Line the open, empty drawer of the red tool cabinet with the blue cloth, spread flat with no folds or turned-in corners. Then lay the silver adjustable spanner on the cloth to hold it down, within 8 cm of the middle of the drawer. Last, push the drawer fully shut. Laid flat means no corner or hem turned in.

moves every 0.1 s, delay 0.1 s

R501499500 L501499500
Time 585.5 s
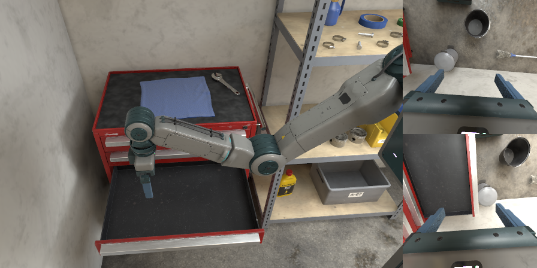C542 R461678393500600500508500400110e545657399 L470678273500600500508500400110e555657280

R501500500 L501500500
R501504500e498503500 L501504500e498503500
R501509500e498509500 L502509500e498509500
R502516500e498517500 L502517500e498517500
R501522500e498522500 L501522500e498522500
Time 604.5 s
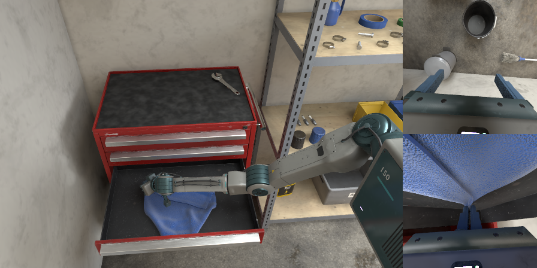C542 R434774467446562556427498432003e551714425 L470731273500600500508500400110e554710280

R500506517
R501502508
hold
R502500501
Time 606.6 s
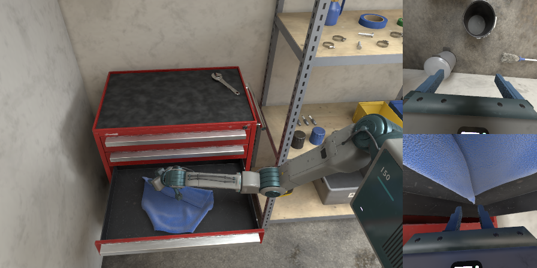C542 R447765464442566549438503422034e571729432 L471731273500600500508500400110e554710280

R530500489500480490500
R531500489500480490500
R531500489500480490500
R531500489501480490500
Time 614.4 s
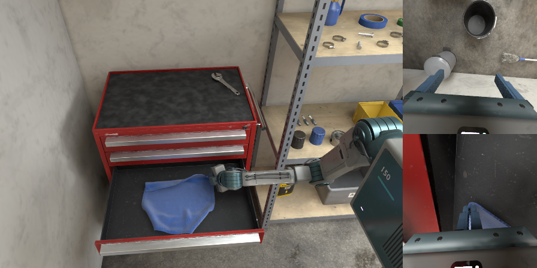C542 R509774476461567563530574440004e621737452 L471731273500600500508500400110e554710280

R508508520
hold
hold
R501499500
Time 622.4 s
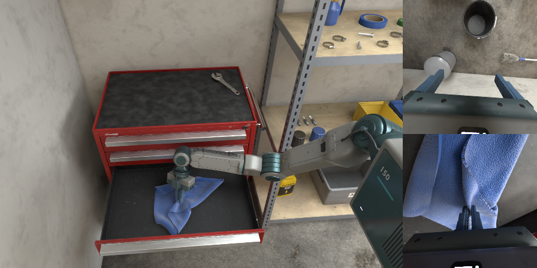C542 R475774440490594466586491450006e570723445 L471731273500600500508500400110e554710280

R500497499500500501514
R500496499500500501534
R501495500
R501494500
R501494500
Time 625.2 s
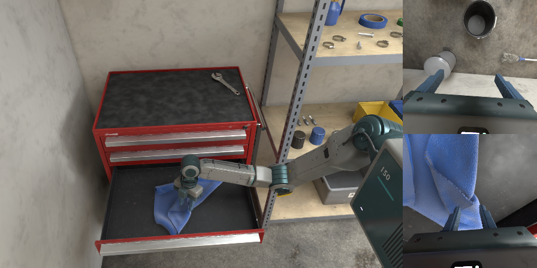C542 R483770430490598485582500442036e578731437 L470731273500600500508500400110e554710280

R502512500
R501506500
R501501500501500500488
hold
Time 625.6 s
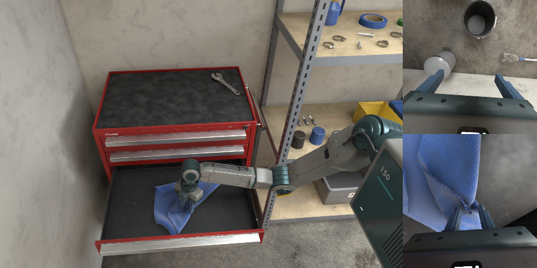C542 R483774430490598485582500442026e579732437 L470731273500600500508500400110e554710280

R500498499500500500490
R501498499500500500490
R501499500500500500493
R501499500500500500493
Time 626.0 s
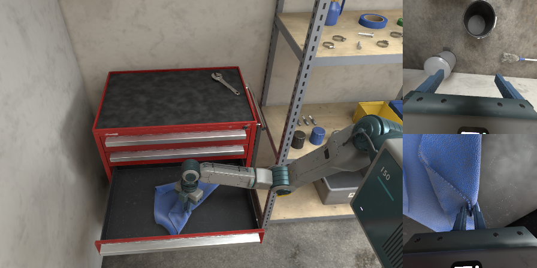C542 R483774430490598486582500442014e578732436 L470731273500600500508500400110e554710280

R501498499500500500493
R501498500
hold
R502499501
hold
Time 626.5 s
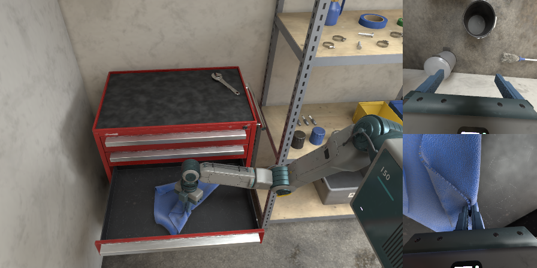C542 R483774430490598486582500442007e579732437 L470731273500600500508500400110e554710280

hold
hold
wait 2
R505490497
R509482494
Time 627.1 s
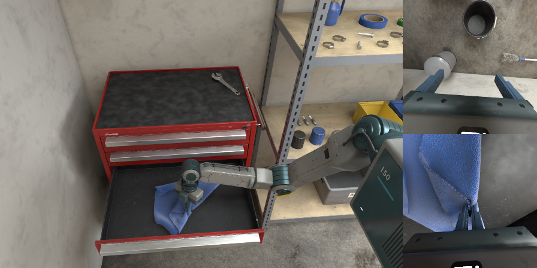C542 R484774430490598486582500442007e579732437 L470731273500600500508500400110e554710280

R512475492
R512475492
R509482495
hold
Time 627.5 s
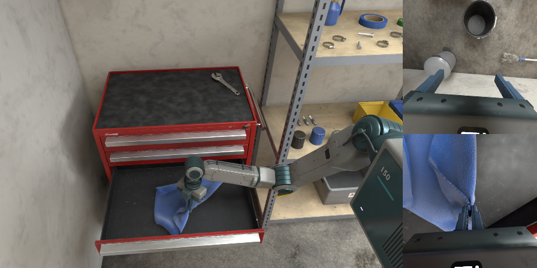C542 R487766428490598486582500442007e581733438 L471731273500600500508500400110e554710280

hold
R501498499
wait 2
R502509499
R504518498500500500510
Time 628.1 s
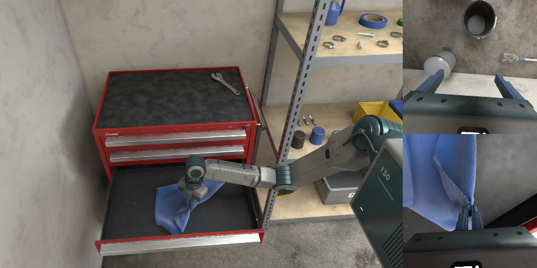C542 R487766427490598486582500442007e581733438 L470731273500600500508500400110e554710280

R504518498
hold
hold
R501499500
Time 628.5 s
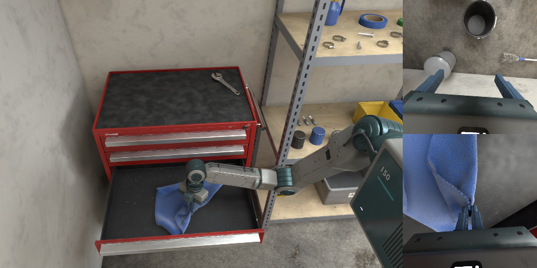C542 R488771427490598486582499442017e583734437 L470731273500600500508500400110e554710280

hold
hold
hold
R501501500
R501503499500500500483
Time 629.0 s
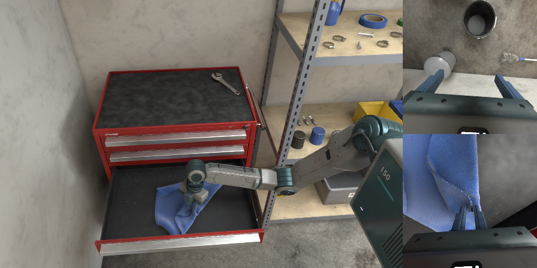C542 R488771427490598486582500442017e583734437 L470731273500600500508500400110e554710280

hold
hold
hold
hold
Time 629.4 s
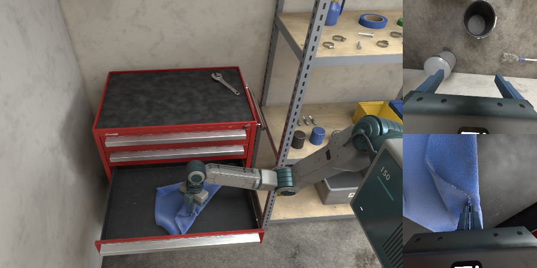C542 R488772427490598486582499442002e583734436 L470731273500600500508500400110e554710280

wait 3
R512492494
R524486488
R535486483
R539490481
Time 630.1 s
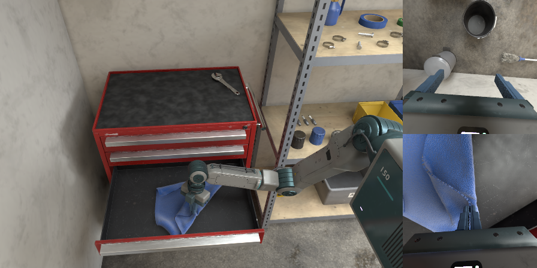C542 R493770425490598486582500442002e588736437 L470731273500600500508500400110e554710280

R540496480500500500500
R540500480
R539506480
R538512481
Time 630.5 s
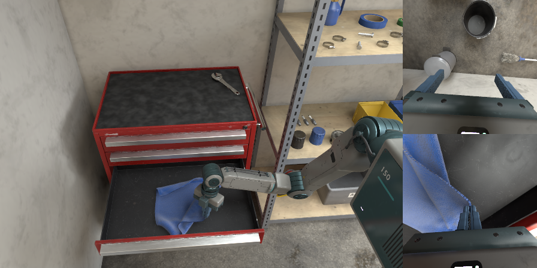C542 R506769418490598486582500442002e600740435 L470731273500600500508500400110e554710280

R536516482
R535517483
R532515484
R527513486
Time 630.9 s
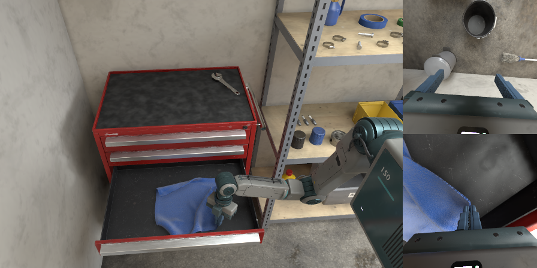C542 R518774412490598486582500442002e612744431 L470731273500600500508500400110e554710280

R518508491
hold
hold
R501500500
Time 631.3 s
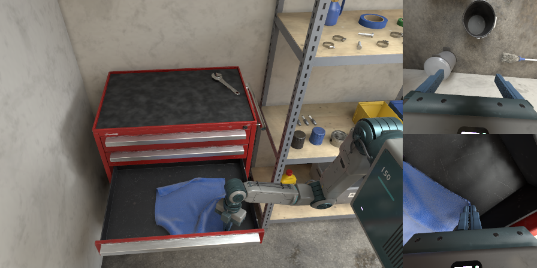C542 R524777409490598486582500442002e617745429 L471731273500600500508500400110e554710280

hold
hold
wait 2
R501500500
hold
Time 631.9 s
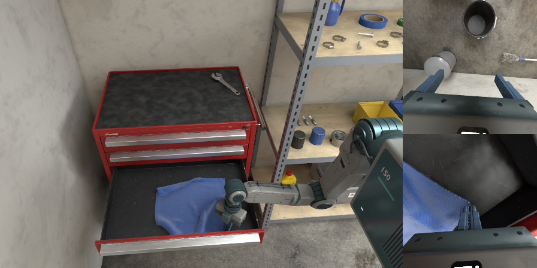C542 R524778409490598486582500442002e617745429 L470731273500600500508500400110e554710280

hold
hold
R501497500500500500514
R501496500500500500530
R500495500
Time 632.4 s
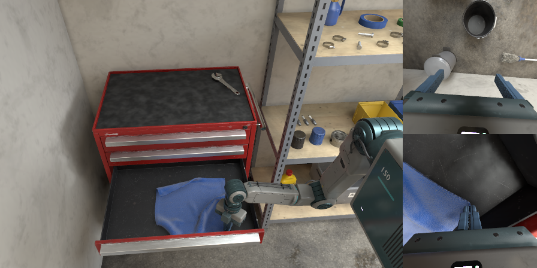C542 R524778409490598486582500442002e617745429 L470731273500600500508500400110e554710280

R500495500
R500494500
R499493501500501500500
R491490506500505500500
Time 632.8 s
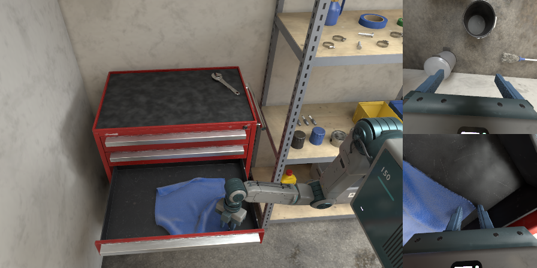C542 R524776409490599486582500442032e616745429 L470731273500600500508500400110e554710280

R481487512500510500500
R470488518500516501500
R464492522500520500500
R460494524500522500500
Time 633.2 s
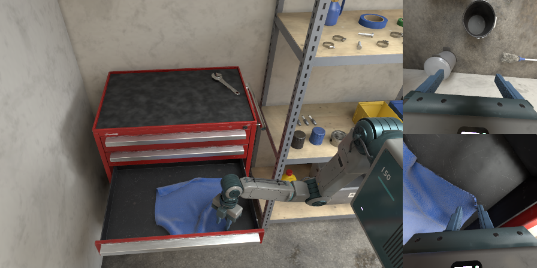C542 R517773413488598487573500432032e608743433 L470731273500600500508500400110e554710280

R459495525500522500503
R459495525500522501500
R459495525500523501500
R460495525500523501500
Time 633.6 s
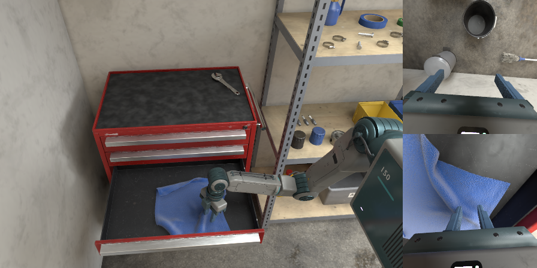C542 R503772422486598490553499415034e597739436 L470731273500600500508500400110e554710280

R460495525501523500500
R460495525501522500500
R459495525501522500500
R459495525500522501500
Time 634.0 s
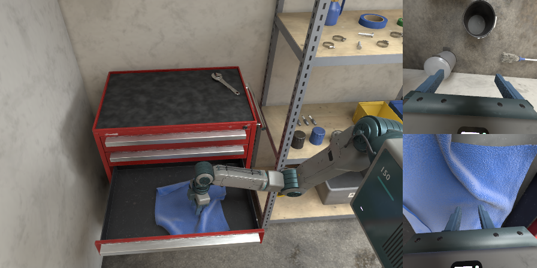C542 R489771431484599495528500404035e584735437 L470731273500600500508500400110e554710280

R459495525500523501500
R460494525500523501500
R460494525500523500503
R460494525501522500500
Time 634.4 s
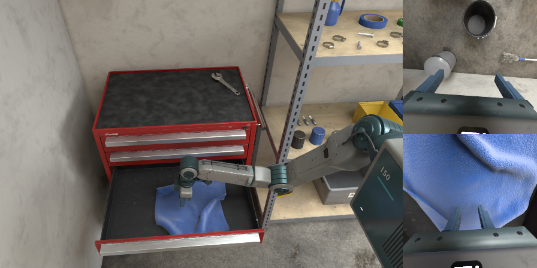C542 R474770439483599499502499400035e572728437 L470731273500600500508500400110e554710280

R460495525501522500500
R461495525501522501500
R463495523500521501500
R475495516500515501500
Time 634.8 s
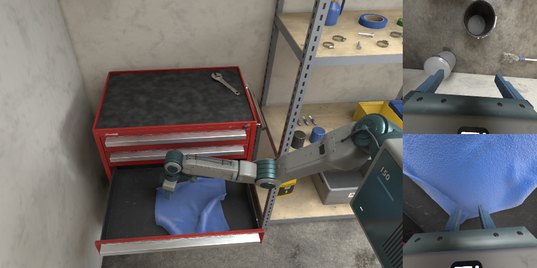C542 R460769448484599504475500403038e558718435 L470731273500600500508500400110e554710280

R487496507
hold
hold
hold
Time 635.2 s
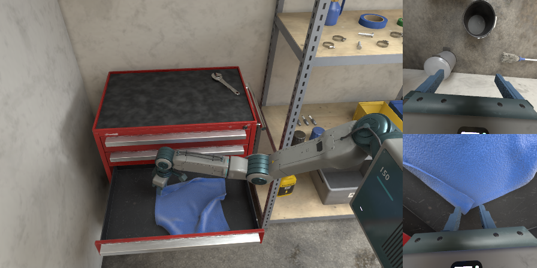C542 R455768451484599505466500406038e554714435 L470731273500600500508500400110e554710280

hold
hold
hold
R501507500
R500515500
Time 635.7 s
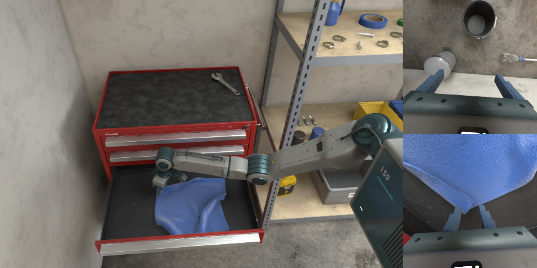C542 R455769451484598506466500406038e554714435 L470731273500600500508500400110e554710280

R500522500
R499522500
R500517500
R501511500
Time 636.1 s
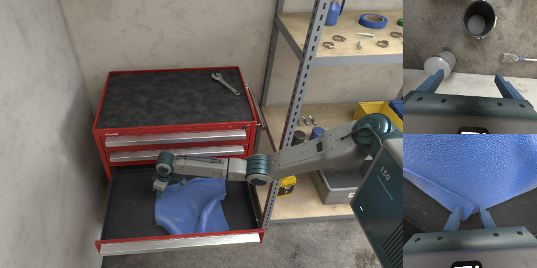C542 R454777451484599505466500406038e553714433 L470731273500600500508500400110e554710280

hold
R502501500501501500488
R501499500
R500499500500500500476
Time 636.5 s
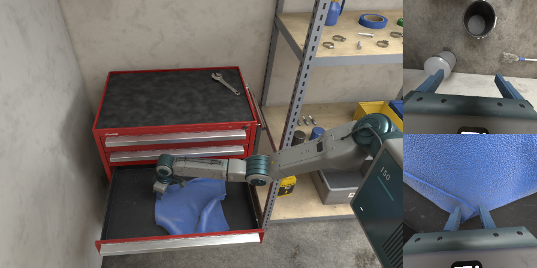C542 R455778452484598506465500406037e553714433 L471731273500600500508500400110e554710280

R501499500
R502499499500500500492
R501499500500500500493
hold
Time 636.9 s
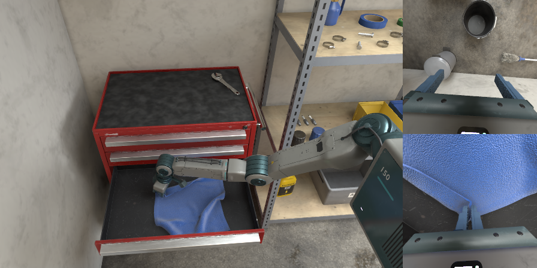C542 R455778452484599506465500406006e553714433 L471731273500600500508500400110e554710280

hold
R502499499
hold
hold
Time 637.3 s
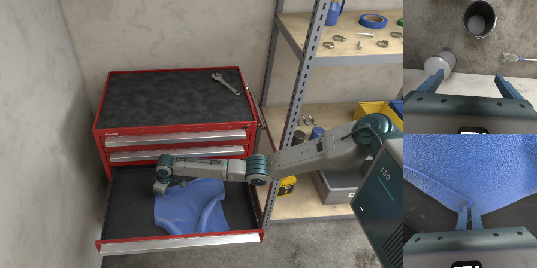C542 R455778452484599506466500406006e553714433 L470731273500600500508500400110e554710280

hold
R498489503506497502500
R494480507511494504500
R490476511516491506500
R489478512517490506500
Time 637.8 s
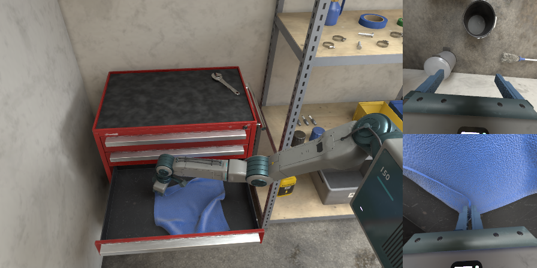C542 R453774453481597513469506405006e554715432 L470731273500600500508500400110e554710280

R489484512518490506500
R489489512517490506500
R490493512517490506500
R490494512518490506500
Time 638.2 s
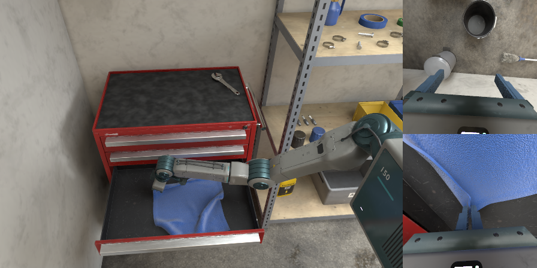C542 R449770457472591529480524405006e555717430 L470731273500600500508500400110e554710280

R490495512518490506500
R490496511518489506500
R488498512517489506500
R488501513517490506500
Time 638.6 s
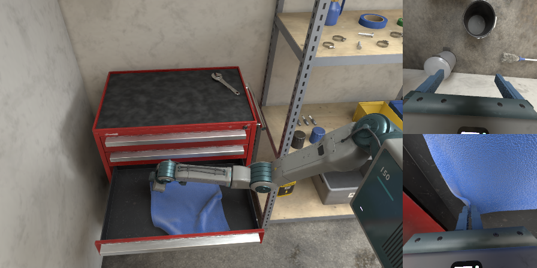C542 R445769462461581543489543410006e557720429 L470731273500600500508500400110e554710280

R486505516518490506500
R486508517518490506500
R485510517516491505495
R485510517513492505500
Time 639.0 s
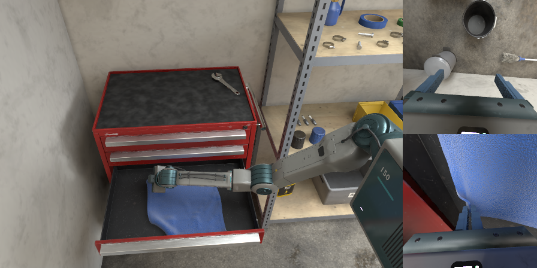C542 R440771467451569554496560420006e557719427 L470731273500600500508500400110e554710280

R484511518509495503500
R484510518
R489506513
hold
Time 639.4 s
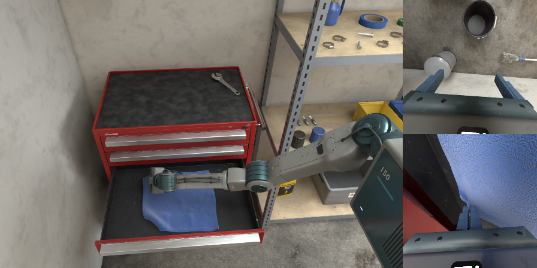C542 R434776474445561557498567426004e548711427 L470731273500600500508500400110e554710280

R501499501
hold
hold
hold
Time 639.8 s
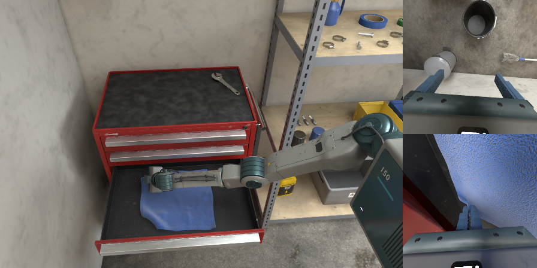C542 R433776474445561557498567426004e547709427 L471731273500600500508500400110e554710280

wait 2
R502497500500500500513
R502496500500500500530
R502495500
R502494499
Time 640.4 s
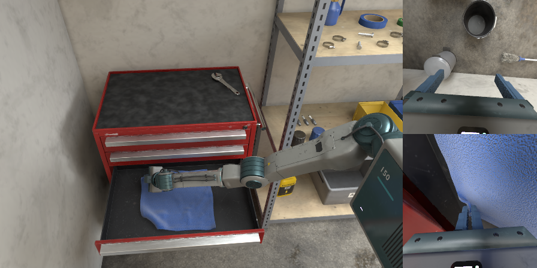C542 R433774475445561557498568426027e547710428 L471731273500600500508500400110e554710280

R503498498
R503497497
R509486492
R516475484
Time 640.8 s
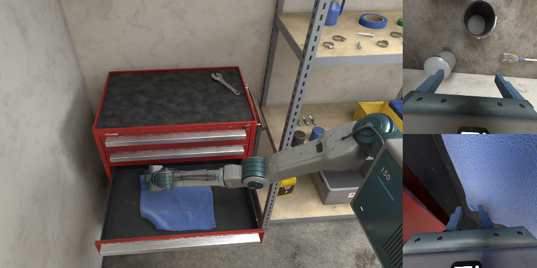C542 R434773474446561557498567426034e550713428 L470731273500600500508500400110e554710280

R521471475497502499500
R521476470493505498503
R517487467490509497500
R512496468487512496505
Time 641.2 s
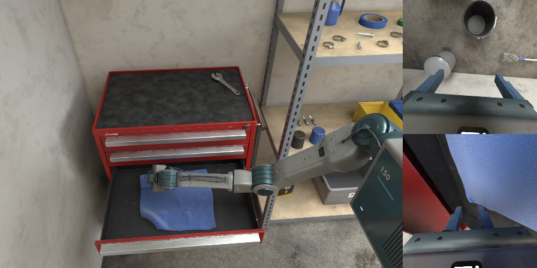C542 R441766465449566556496563422037e559722426 L471731273500600500508500400110e554710280

R509500467485514495500
R509501468485515495500
R510501468485514494500
R510501467485514494503
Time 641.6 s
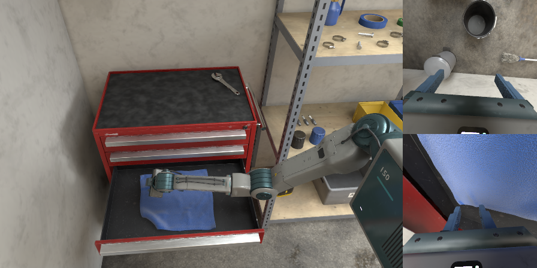C542 R444767454463578551486549414039e555720421 L470731273500600500508500400110e554710280

R509500468484514495500
R509501467484514495500
R509501467484514495500
R509502467485514494503
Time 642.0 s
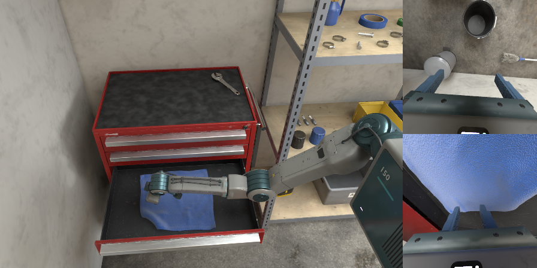C542 R446767443475588540473533410042e551716417 L470731273500600500508500400110e554710280

R509501467485514494500
R509500467485514494500
R509501466484514495500
R508500466484514495504
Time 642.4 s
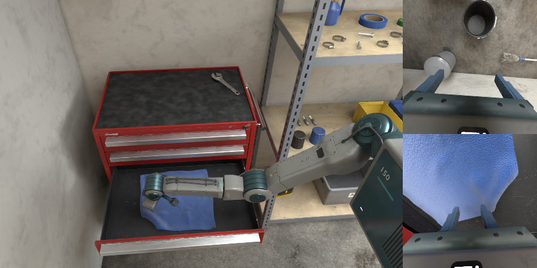C542 R449768431487596527460519411045e547713414 L470731273500600500508500400110e554710280

R509501466484514495500
R508499467485514495500
R508499466485514494500
R508499467485514494500
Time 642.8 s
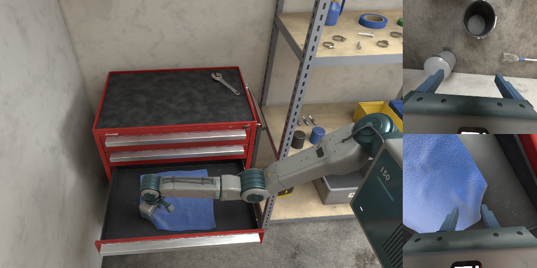C542 R451769420496599510446506416049e545710413 L470731273500600500508500400110e554710280

R506499475488510496500
R504499486
hold
hold
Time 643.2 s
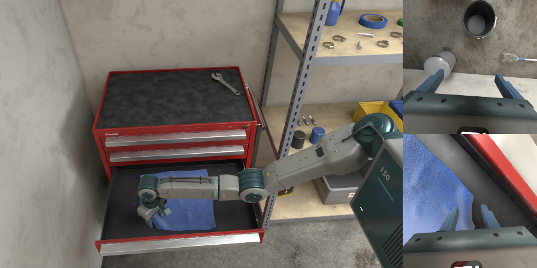C542 R453769413500600500439500421049e543709412 L470731273500600500508500400110e554710280

hold
R496507505502502502500
R492515510503503504500
R488521515504503505500
R487521515504503506500
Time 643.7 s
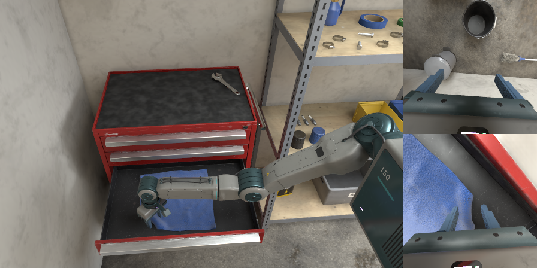C542 R451773415498600502437500422049e542707412 L470731273500600500508500400110e554710280

R491516511
R497511505
R501504501
R502502499501500501489
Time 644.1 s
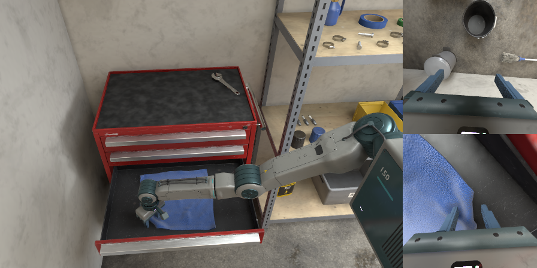C542 R447778419494600505435500424049e540704412 L470731273500600500508500400110e554710280

R502502500
R501501500500500500477
R502501500
R502501499499500500465
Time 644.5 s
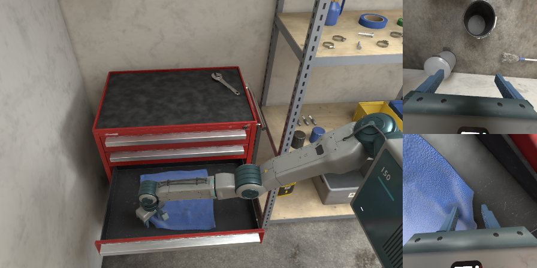C542 R447778419493600506435500424038e540703412 L471731273500600500508500400110e554710280

R502501499
R502501500500500500493
R502501500500500500493
R503501499
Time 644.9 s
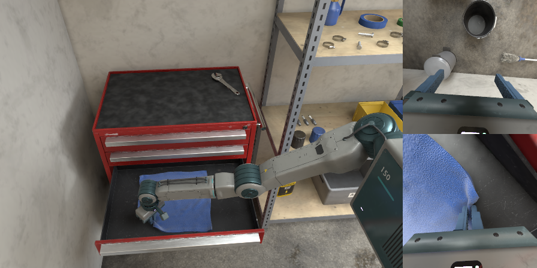C542 R447778419493600506435500424007e540703412 L471731273500600500508500400110e554710280

hold
hold
hold
R503489499494500504500
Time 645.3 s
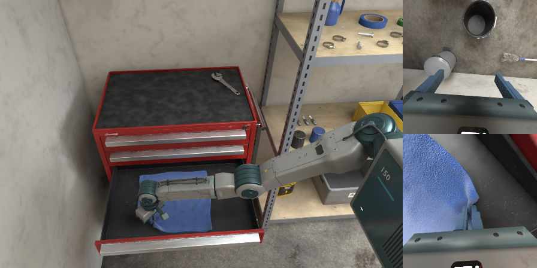C542 R447778419493600506435500424007e540704412 L471731273500600500508500400110e554710280

R503476499489500509500
R502465500484500513500
R502460500483500515500
R502458500483499515500
